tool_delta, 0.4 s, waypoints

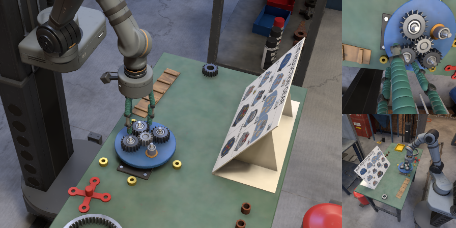R -72 1066 1066, 0 100 0, 54 0 -84, 66. Base. Camera 1135, 2 70 72, 100 -3 0

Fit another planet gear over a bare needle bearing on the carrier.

R500501500500500500515 B500500500
